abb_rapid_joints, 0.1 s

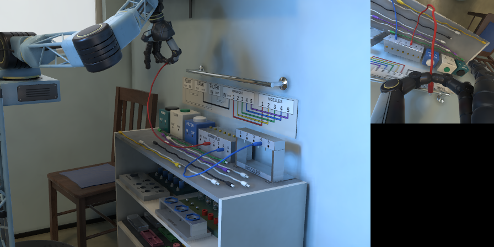R joints 80 90 117 124 96 -94 119, 599 -177 365, 34 10 -94, -27 96 0, 0, tips 0 -12 158, 30 94 177, 0 6 161, -30 94 176. Torso joints 540. Camera -273 -1701 491, 52 83 -21, 85 -53 0
MoveAbsJ [79.8,89.5,116.8,123.5,95.6,-94.1,118.7], vmax, fine, tool0;
g_MoveTo 0.0;
Set_thumb [0.0,-12.2,158.0];
Set_index [30.3,94.0,176.7];
Set_middle [0.0,6.4,160.9];
Set_ring [-30.3,93.9,176.5];
Set_torso [539.5];

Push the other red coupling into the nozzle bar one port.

MoveAbsJ [84.0,90.0,118.2,121.5,95.4,-94.8,115.4], vmax, fine, tool0;
Set_thumb [0.0,-2.2,152.0];
Set_index [30.3,93.8,176.8];
Set_middle [0.0,-9.1,150.4];
Set_ring [-30.3,93.1,176.5];
